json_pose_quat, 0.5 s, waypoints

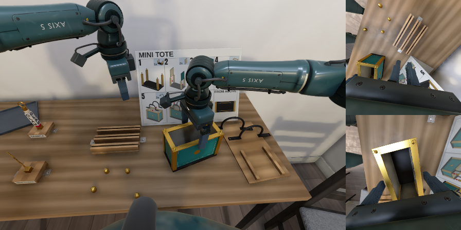R 441 -128 123, 0 0 -100, 97 24 0, 103. L 541 70 223, 0 0 -100, 97 24 0, 17. Base. Head -9 43. Camera 111 -13 523, 72 -11 -69, -15 -99 0
{"right": {"position": [0.441, -0.128, 0.123], "rotation": [0.001, -0.618, -0.787, -0.001], "gripper": 0.103}, "left": {"position": [0.541, 0.070, 0.223], "rotation": [0.002, 0.617, 0.787, -0.001], "gripper": 0.017}, "base": [0.000, 0.000, 0.000], "head": [-0.154, 0.758]}

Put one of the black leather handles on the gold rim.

{"right": {"position": [0.461, -0.172, 0.169], "rotation": [0.001, -0.652, -0.758, -0.002], "gripper": 0.050}, "head": [-0.155, 0.758]}
